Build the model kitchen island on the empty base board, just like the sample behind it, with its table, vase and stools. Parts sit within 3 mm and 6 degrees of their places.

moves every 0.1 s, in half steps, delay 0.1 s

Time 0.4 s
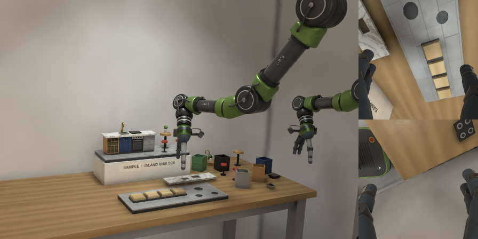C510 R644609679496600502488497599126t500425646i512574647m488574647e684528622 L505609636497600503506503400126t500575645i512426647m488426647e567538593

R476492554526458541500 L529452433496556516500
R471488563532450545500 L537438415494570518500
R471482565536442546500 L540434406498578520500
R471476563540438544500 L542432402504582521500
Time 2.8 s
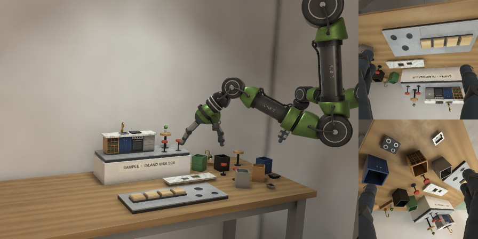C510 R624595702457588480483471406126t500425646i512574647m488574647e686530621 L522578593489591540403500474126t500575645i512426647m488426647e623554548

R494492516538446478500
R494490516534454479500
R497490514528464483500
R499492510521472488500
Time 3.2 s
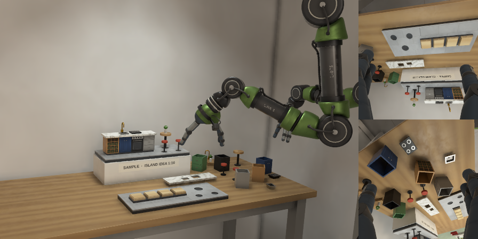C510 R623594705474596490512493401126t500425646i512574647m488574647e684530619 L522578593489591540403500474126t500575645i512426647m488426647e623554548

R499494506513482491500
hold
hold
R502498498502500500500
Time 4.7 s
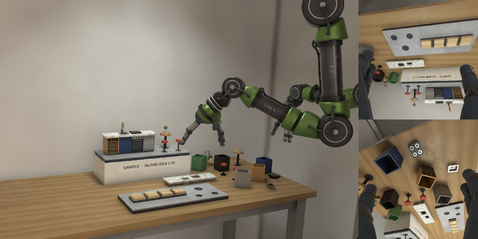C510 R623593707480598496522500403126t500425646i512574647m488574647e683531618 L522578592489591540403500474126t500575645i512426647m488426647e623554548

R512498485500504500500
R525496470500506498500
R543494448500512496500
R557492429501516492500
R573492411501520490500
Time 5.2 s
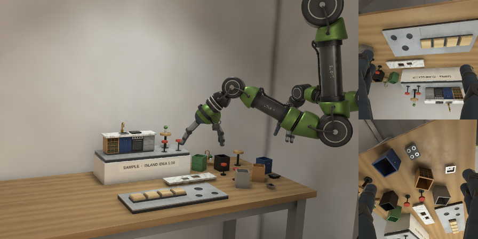C510 R626592703481598496519500402126t500425646i512574647m488574647e686535613 L522578593489591539403500474126t500575645i512426647m488426647e623554548

R583492398501522488500
R590490388501524488500
R592490387499526488500
R594490387499526488500
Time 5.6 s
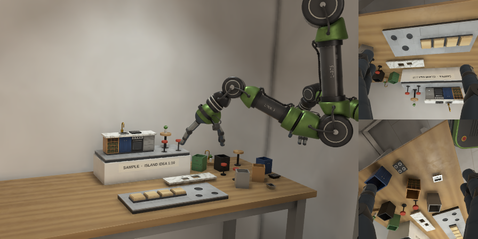C510 R639591687486599500507501400126t500425646i512574647m488574647e694547597 L522578592489591540403500474126t500575645i512426647m488426647e623554548

R594490389497526488500
R589492392497524488500
R583492400497522488500
R569494415497520490500
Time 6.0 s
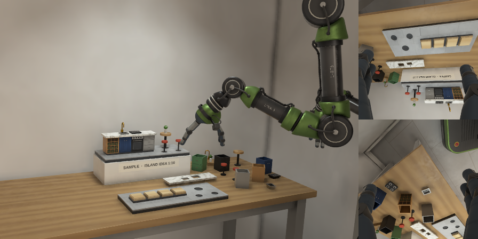C510 R655589668493600501491500400126t500425646i512574647m488574647e705553580 L522578592489591540403500474126t500575645i512426647m488426647e623554548

R557494429497516492500
R544496446499512494500
R532496461499508494500
R518498478
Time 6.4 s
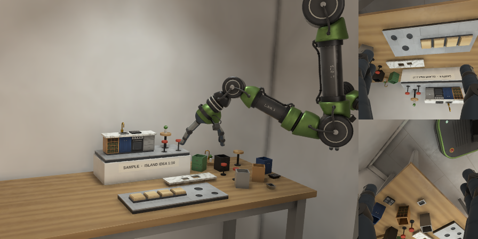C510 R666588655498600501481500402126t500425646i512574647m488574647e711555570 L523578592489591540403500474126t500575645i512426647m488426647e623554548

R509498489
hold
hold
hold
hold
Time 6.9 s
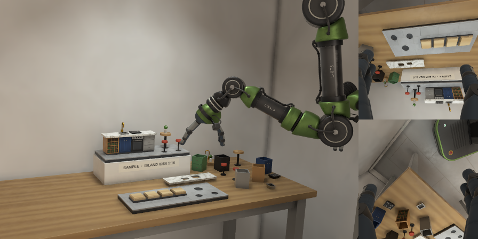C510 R668588653500600500479500402126t500425646i512574647m488574647e713555568 L522578593489591540403500474126t500575645i512426647m488426647e623554548

hold
R500500498
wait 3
B502501503
B507505511
B515511523
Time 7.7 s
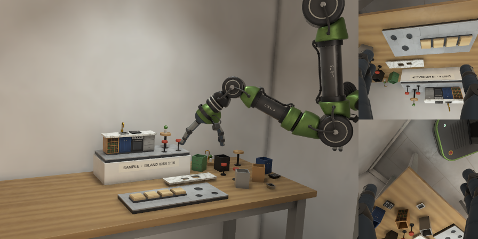C510 R667588653500600500480500402126t500425646i512574647m488574647e713555568 L522578592489591540404500474126t500575645i512426647m488426647e623554548

B523517535
R493502505 B531522546
B537528556
B543532565
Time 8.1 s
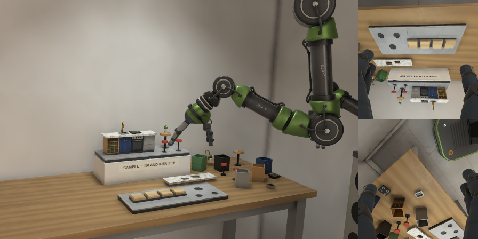C510 R647588662499600500491500400126t500425646i512574647m488574647e703555581 L509577585485591538407500463126t500575645i512426647m488426647e615554552

B546536572
B549538577
B550540580
B551540581
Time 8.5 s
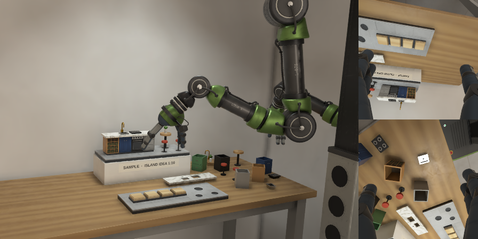C510 R603589674500600500512500401126t500425646i512574647m488574647e676555605 L485578570477591534417500444126t500575645i512426647m488426647e596554559

B550540580
B549539577
B546536572
B542532565
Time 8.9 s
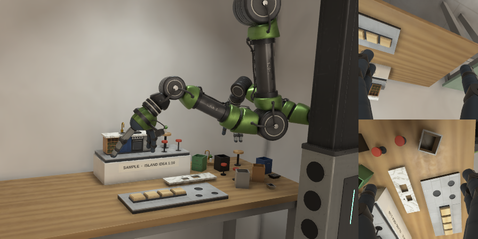C510 R554589675500600500534500406126t500425646i512574647m488574647e642555625 L463578547470591528432500427126t500575645i512426647m488426647e574554562

B536527556
B530522546
B523516535
B515511524
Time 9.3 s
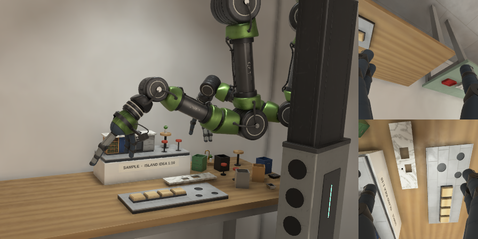C510 R521589669500600500549500413126t500425646i512574647m488574647e614556634 L451578529466591523444500417126t500575645i512426647m488426647e558554561

B507505511
hold
hold
hold
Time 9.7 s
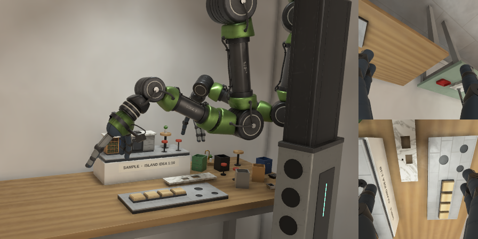C510 R516588668500600500551500414126t500425646i512574647m488574647e607556636 L450578525465591522446500416126t500575645i512426647m488426647e554554561

hold
hold
hold
hold
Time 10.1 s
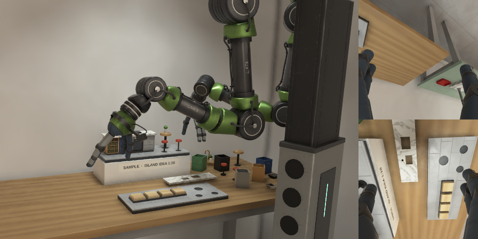C510 R516588668500600500551500414126t500425646i512574647m488574647e607555636 L450578525465591522446500416126t500575645i512426647m488426647e554554561

hold
hold
R515506516502500498500t500502500i500498500m500498500
R523514534503500494500t500511500i500489500m500489500
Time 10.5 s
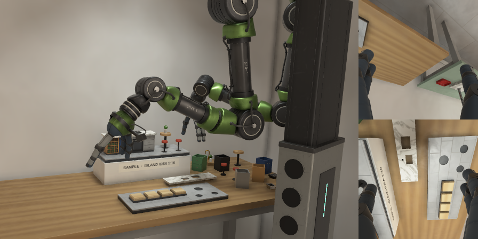C510 R516588668500600500551500414126t500425646i512574647m488574647e607555636 L450578525465591522446500416126t500575645i512426647m488426647e554554561

R540526560507502489500t500512500i500488500m500488500
R554532582510502485500t500511499i500489499m500489499
R570542602512504483500t500510499i500490499m500490499
R579548615512502481500t500508500i500494500m500494500
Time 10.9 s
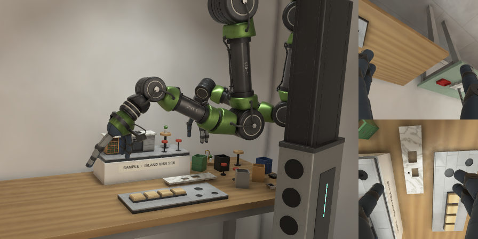C510 R523593679506600504551500414104t500438646i512560647m488560647e608556636 L450578525465591522446500416126t500575645i512426647m488426647e554554561

R584552621512504479500t500509501i500493501m500493501
R584554625514502477500t500503500i500496500m500496500
R584554625514504477500t500508500i500493500m500493500
R584552625514502477500t500520499i500485500m500485500
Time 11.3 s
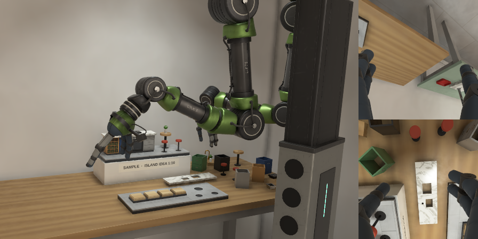C510 R537602700519598510549500413089t500447646i512552647m488552647e610556636 L450578525465591522446500416126t500575645i512426647m488426647e554554561

R582550621514502477500t500505500i500496500m500496500
R577548616514502479500t500494500i500503500m500503500
R568542601512502481500
R558536586512502485500
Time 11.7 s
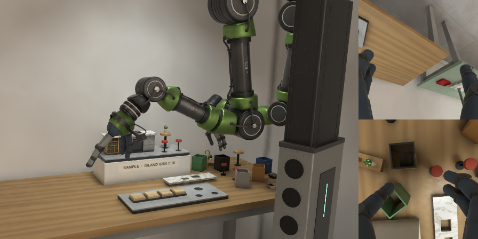C510 R550611720531594516547500412079t500452646i512548647m488548647e607555639 L450578525465591522446500416126t500575645i512426647m488426647e554554561

R544526565509502489500
R532518545507500491500
R518510524i500501500m500501500
R509504511
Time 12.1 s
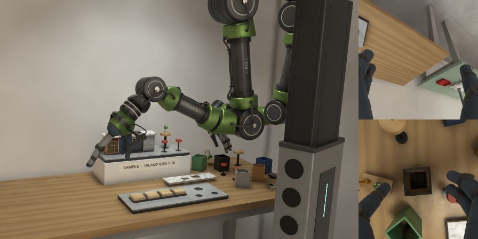C510 R558615731538590520547500412086t500447646i512550647m488550647e604555643 L450578525465591522446500416126t500575645i512426647m488426647e554554561

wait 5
R500498498
hold
hold
hold
R500512498t500503500i500496500m500496500
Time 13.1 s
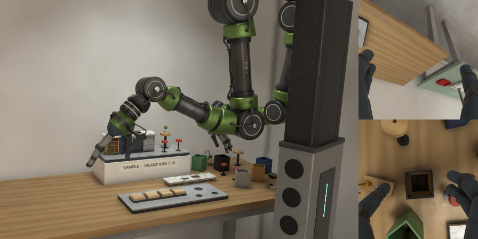C510 R558616732539590521547500412086t500447646i512551647m488551647e604555643 L450578525465591522446500416126t500575645i512426647m488426647e554554561

R500528498t500504500
R500544498500502500500t500504500i500496500m500496500
R500552498t500504500i500496500m500496500
R500548498t500504500i500496500m500496500
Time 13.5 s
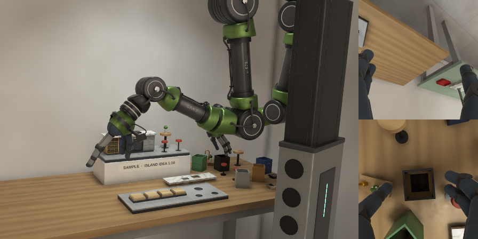C510 R558621732539590521546500411079t500451646i512547647m488547647e603555644 L450578525465591522446500416126t500575645i512426647m488426647e554554561

R500540498t500504500i500495500m500495500
R502532500t500504500i500495500m500495500
R502526500t500505500i500495500m500495500
R502516500t500505500i500495500m500495500
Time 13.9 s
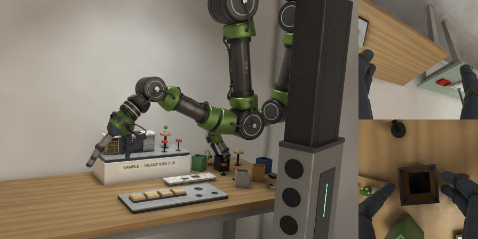C510 R558628732539590520546500411069t500456646i512542647m488542647e602555645 L450578525465591522446500416126t500575645i512426647m488426647e554554561

Rt500505500i500495500m500495500
Rt500505500i500495500m500495500
R502496498t500505500i500495500m500495500
R500482498500508500500t500505500i500495500m500495500
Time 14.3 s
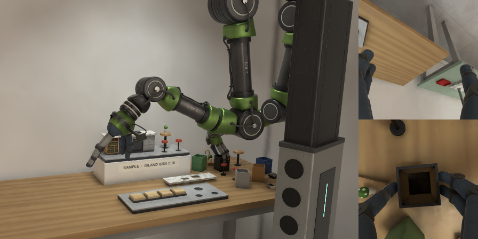C510 R558629732539590520546500411058t500462646i512537647m488537647e602554646 L450578525465591522446500416126t500575645i512426647m488426647e554554561

R500464496500516500500t500501500i500495500m500495500
R493442489500530500500t500505499i500497499m500497499
R488430479500542500500t500514497i500491498m500491498
R476426461500554500500t500522494i500485496m500485496
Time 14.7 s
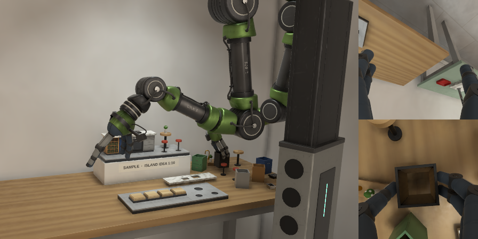C510 R557623731541590516536500407054t500463646i512534647m488534647e601554646 L450578525465591522446500416126t500575645i512426647m488426647e554554561

R465430444500564500500t500523494i500483496m500483496
R453440425500570500500t500523494i500482496m500482496
R447450412500576500500
R440462401500578500500
